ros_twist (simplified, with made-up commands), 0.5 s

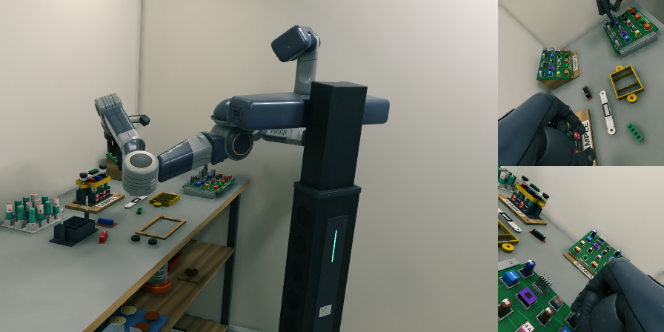R 593 -14 79, 12 35 -93, 48 80 36, 0, tips 21 44 80, 18 45 123, 6 44 75, -10 40 66, -22 38 60. L 407 411 169, -1 0 -100, -82 58 0, 11, tips 15 -28 124, 15 -65 125, 6 -43 74, -10 -40 66, -21 -39 59. Base. Camera -1182 1041 650, 79 -56 -26, -56 -82 9

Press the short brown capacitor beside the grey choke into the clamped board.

right_twist: {linear: {x: -0.060, y: 0.003, z: -0.030}, angular: {x: 0.00, y: 0.00, z: 0.02}}
right_gripper: {position: 0.000}
right_thumb: {thumb_x: 0.000, thumb_y: 0.000, thumb_z: 0.000}
right_index: {index_x: 0.001, index_y: 0.001, index_z: 0.000}
right_middle: {middle_x: 0.000, middle_y: 0.000, middle_z: 0.000}
right_ring: {ring_x: 0.000, ring_y: 0.000, ring_z: 0.000}
right_little: {little_x: 0.000, little_y: 0.000, little_z: 0.000}
left_twist: {linear: {x: 0.000, y: 0.000, z: 0.000}, angular: {x: 0.00, y: 0.00, z: 0.00}}
left_gripper: {position: 0.010}
left_thumb: {thumb_x: 0.000, thumb_y: 0.000, thumb_z: 0.000}
left_index: {index_x: 0.000, index_y: 0.000, index_z: 0.000}
left_middle: {middle_x: 0.000, middle_y: 0.000, middle_z: 0.000}
left_ring: {ring_x: 0.000, ring_y: 0.000, ring_z: 0.000}
left_little: {little_x: 0.000, little_y: 0.000, little_z: 0.000}
cmd_vel: {linear: {x: 0.000, y: 0.000}, angular: {z: 0.000}}
